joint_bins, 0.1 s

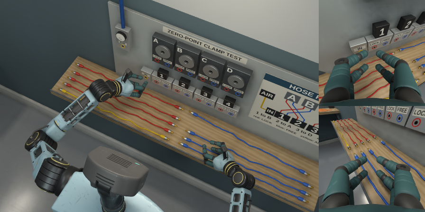R joints 5 33 -8 105 81 -55 38, 524 -148 63, 50 76 -42, 84 -55 0, 19, tips 19 -18 131, 19 18 131, -19 18 131, -19 -18 131. L joints 28 43 -20 108 49 -58 95, 619 216 164, 76 -36 -53, -43 -90 0, 16, tips 19 16 131, 19 -16 131, -19 -16 131, -19 17 131. Torso joints 711. Base. Camera -235 -261 1559, 48 22 -85, 44 -90 2

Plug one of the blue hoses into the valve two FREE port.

135 125 125 118 136 122 118 36 128 130 128 128 125 127 128 125 127 128 132 127 128 128 128 128 128 128 128 39 128 128 128 128 128 128 128 128 128 128 128 128 128 128 128 128
